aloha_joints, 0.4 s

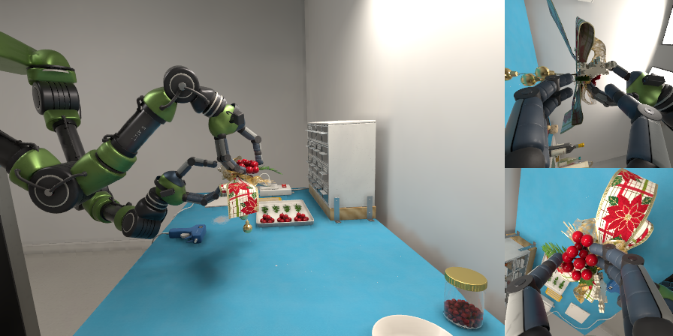R joints -4 45 89 20 -81 154, 768 -132 257, 29 4 -96, -79 -55 -26, 41, tips 0 -47 145, 12 9 146, -12 13 148. L joints -39 23 67 26 62 132, 692 -107 230, 98 2 21, -21 -3 98, 46, tips 0 32 146, 12 -31 147, -12 -31 147. Torso joints 545. Camera 808 -790 364, -3 99 -17, 100 2 -6
[-0.681, 0.398, 1.165, 0.447, 1.077, 2.312, 0.37, 0.000, 0.032, 0.146, 0.012, -0.031, 0.147, -0.012, -0.031, 0.147, -0.073, 0.779, 1.550, 0.342, -1.407, 2.685, 0.32, 0.000, -0.047, 0.145, 0.012, 0.009, 0.146, -0.012, 0.013, 0.148, 0.545]

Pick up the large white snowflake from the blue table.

[-0.681, 0.398, 1.165, 0.446, 1.077, 2.312, 0.37, 0.000, 0.032, 0.145, 0.012, -0.031, 0.147, -0.012, -0.031, 0.147, -0.073, 0.779, 1.551, 0.342, -1.407, 2.686, 0.21, 0.000, -0.038, 0.145, 0.012, 0.005, 0.145, -0.012, 0.003, 0.145, 0.545]
